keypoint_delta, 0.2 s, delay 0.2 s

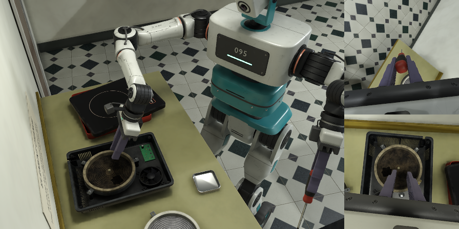R -196 904 793, -39 91 -11, -26 1 96, 30. L 382 763 551, -18 88 -43, -34 -47 -81, 27. Base. Camera 1035, 0 68 74, 100 0 0

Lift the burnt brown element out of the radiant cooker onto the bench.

R473518480500500500499500499 L500500500509512522491487478 B500500500
